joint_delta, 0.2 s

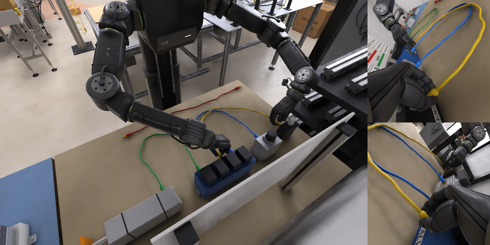R joints 69 35 -88 77 104 -43 -64, 574 -86 897, 21 3 -98, 3 100 4, 9, tips 13 27 105, 20 49 106, 6 48 105, -9 36 47, -19 35 43. L joints 58 43 -68 68 107 -61 -86, 581 215 896, 19 -4 -98, 2 100 -4, 10, tips 12 -27 105, 19 -50 105, 6 -49 105, -9 -36 47, -18 -35 43. Torso joints 783. Base. Camera 823 -366 1505, -57 31 -77, 51 86 -4

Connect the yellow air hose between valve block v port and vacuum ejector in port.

R495487516466526471445491t502524490i498490497m498488494r500500500l500500500 L505487502476501493490490t501484495i499508497m499508496r500500500l500500500 B500500500
